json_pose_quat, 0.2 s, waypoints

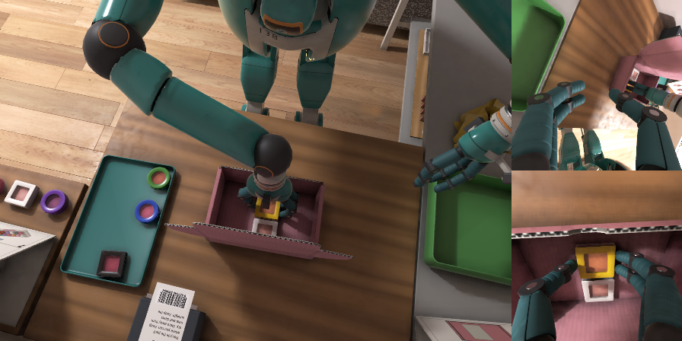R 499 3 20, 6 1 -100, 3 100 1, 54, tips 0 -37 145, 12 34 146, -12 35 147. L 457 298 172, 31 -43 -85, 28 -81 52, 34, tips 0 26 146, 12 -25 146, -12 -24 147. Base. Camera 751 19 817, -39 -6 -92, -14 99 -1
{"right": {"position": [0.499, 0.003, 0.020], "rotation": [0.032, 0.017, 0.999, 0.005], "gripper": 0.054, "thumb": [0.000, -0.037, 0.145], "index": [0.012, 0.034, 0.146], "middle": [-0.012, 0.035, 0.147]}, "left": {"position": [0.457, 0.298, 0.172], "rotation": [0.251, 0.944, 0.181, 0.118], "gripper": 0.034, "thumb": [0.000, 0.026, 0.146], "index": [0.012, -0.025, 0.146], "middle": [-0.012, -0.024, 0.147]}, "base": [0.000, 0.000, 0.000]}

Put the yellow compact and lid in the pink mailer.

{"right": {"position": [0.499, 0.003, 0.019], "rotation": [0.032, 0.016, 0.999, 0.004], "gripper": 0.073, "thumb": [0.000, -0.047, 0.145], "index": [0.012, 0.046, 0.147], "middle": [-0.012, 0.043, 0.147]}, "left": {"index": [0.012, -0.024, 0.146], "middle": [-0.012, -0.025, 0.146]}}
